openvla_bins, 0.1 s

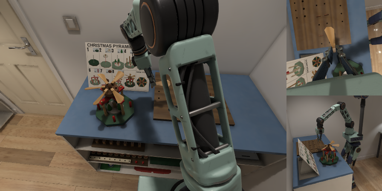R 50 -75 713, 34 63 70, 3 74 -67, 13. Base. Head 5 48. Camera 680, 0 -67 -74

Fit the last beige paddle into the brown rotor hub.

111 127 121 129 127 127 0 128 128 128 128 128
